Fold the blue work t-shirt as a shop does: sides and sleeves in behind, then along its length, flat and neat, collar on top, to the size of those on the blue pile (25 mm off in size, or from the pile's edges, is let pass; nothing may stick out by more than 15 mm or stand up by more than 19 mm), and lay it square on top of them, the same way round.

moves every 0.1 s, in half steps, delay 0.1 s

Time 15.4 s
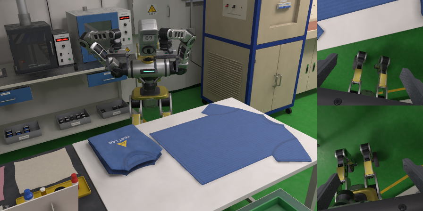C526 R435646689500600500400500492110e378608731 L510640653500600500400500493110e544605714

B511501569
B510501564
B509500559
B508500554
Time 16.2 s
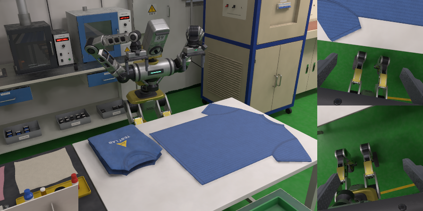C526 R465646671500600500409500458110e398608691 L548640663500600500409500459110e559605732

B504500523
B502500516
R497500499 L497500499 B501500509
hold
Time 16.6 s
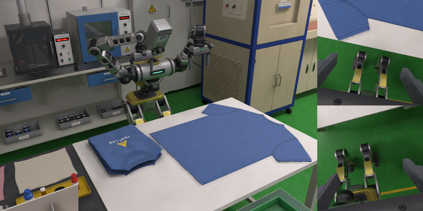C526 R472646669500600500412500452110e403608684 L556640667500600500412500452110e561605736

hold
hold
hold
R492494484 L507512507e517504508
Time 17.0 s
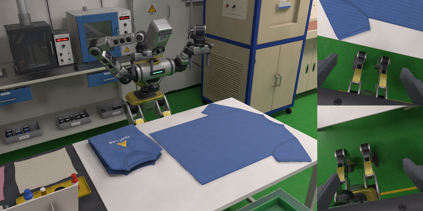C526 R472646669500600500413500451110e403608683 L556640668500600500413500452110e561605737

R483488468500502500500 L516524514e536508516
R479486459500504500500 L521530518e545512519
R476484454500504500500 L522532520e546514521
R472482447500504500500 L525536522
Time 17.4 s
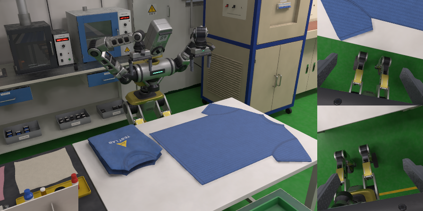C526 R469644663500600500412500452110e403610682 L558644670500600500413500451110e567607739

R469480442498504501500 L529542524
R465478437498504501500 L532546529
R463476433497504499500 L533550531e552524531
R463476429497506499500 L535550530e551528529
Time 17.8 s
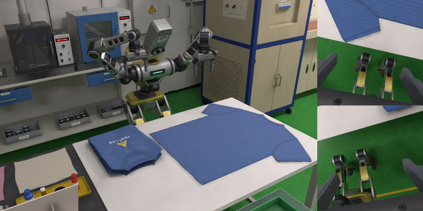C526 R463640651500600500411500455110e402612679 L564653675500600500413500452110e576609746

R463476429498506501500 L535550530
R466478434498504501500 L532548529
R468478440498504501500 L530544526e541534524
R471480445498504501500e521494492 L526540524e539534521
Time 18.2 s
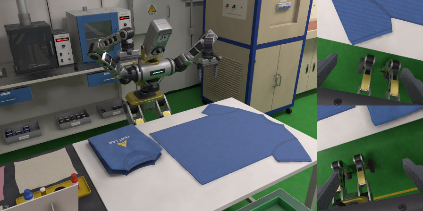C526 R454634635501600499409500458110e406612675 L572665683500600500413500452110e588617754

R475482452500504500500e523488500 L525536522
R478484457e527486502 L522530520
R482488464497502499500e524488501 L517526516
R489494479 L510516508
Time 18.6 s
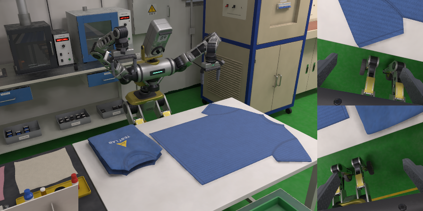C526 R450630625501600499408501461110e410610675 L577671687500600500413500452110e592620757

hold
hold
hold
hold
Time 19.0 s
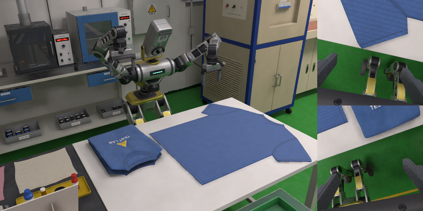C526 R448630623501600498408500461110e411610675 L578673688500600500413500452110e593622759

R497498499500502500500
R493498500
R486500500499504498500
R474500500498506497500
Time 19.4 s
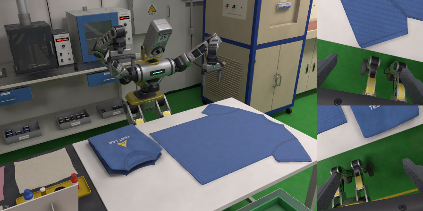C526 R447629623501600498407500462110e411610675 L578673688500600500413500452110e593621758

R464500499497508495500
R457502499496510493500e467504518
R451504500496512490500e463506523
R446506500496514490500e457512522
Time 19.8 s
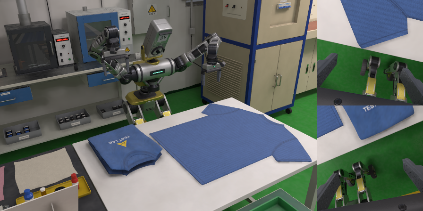C526 R438630622506600495405505469110e403611679 L578673688500600500413500452110e593621758

R441512499495514489500e452520521
R437518501496514486500e446526524
R436524502498514485500e445532525
R437530501499514484500e444538523
